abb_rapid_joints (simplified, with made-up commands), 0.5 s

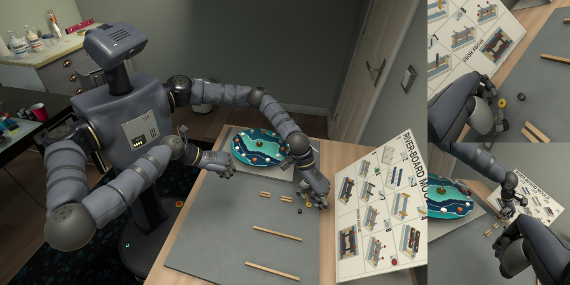R joints 94 21 -92 125 43 -60 75, 432 111 132, 15 26 -95, 68 67 29, 0, tips 21 44 80, 17 47 124, 6 44 74, -10 40 66, -22 39 60. L joints 74 50 -76 84 63 -56 37, 673 271 23, -1 -10 -100, -100 5 0, 15, tips 17 -26 107, 17 -68 107, 6 -44 74, -10 -40 66, -21 -39 60. Torso joints 636. Base. Camera 816 -305 742, -56 53 -64, 72 69 -5
T_ROB_R: MoveAbsJ [94.3,21.4,-91.8,124.9,43.3,-60.1,74.6], v10, fine, tool0;
T_ROB_R: g_MoveTo 0.0;
T_ROB_R: Set_thumb [20.8,44.5,80.3];
T_ROB_R: Set_index [17.3,47.4,124.3];
T_ROB_R: Set_middle [6.2,43.7,74.1];
T_ROB_R: Set_ring [-9.5,39.9,66.0];
T_ROB_R: Set_little [-21.9,38.8,59.6];
T_ROB_L: MoveAbsJ [74.5,49.7,-76.5,84.2,63.2,-56.1,37.1], v10, fine, tool0;
T_ROB_L: g_MoveTo 14.7;
T_ROB_L: Set_thumb [17.0,-26.1,106.6];
T_ROB_L: Set_index [17.4,-68.2,107.3];
T_ROB_L: Set_middle [6.2,-43.5,73.9];
T_ROB_L: Set_ring [-10.1,-40.1,66.3];
T_ROB_L: Set_little [-21.0,-39.2,59.7];
Set_torso [635.8];
Set_base [0.0,0.0,0.0];

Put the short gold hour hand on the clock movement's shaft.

T_ROB_R: MoveAbsJ [94.3,21.4,-91.8,124.8,43.3,-60.1,74.5], v10, fine, tool0;
T_ROB_R: Set_thumb [20.7,44.6,80.4];
T_ROB_R: Set_index [17.0,47.4,124.8];
T_ROB_R: Set_middle [6.2,43.4,74.3];
T_ROB_R: Set_ring [-9.5,40.0,65.9];
T_ROB_R: Set_little [-22.1,38.8,60.1];
T_ROB_L: MoveAbsJ [72.7,49.2,-76.7,83.3,62.1,-54.3,37.4], v40, fine, tool0;
T_ROB_L: Set_thumb [16.8,-26.0,106.6];
T_ROB_L: Set_index [17.4,-68.3,107.3];
T_ROB_L: Set_middle [6.3,-43.5,74.0];
T_ROB_L: Set_ring [-10.2,-40.1,65.7];
T_ROB_L: Set_little [-20.6,-39.3,59.8];
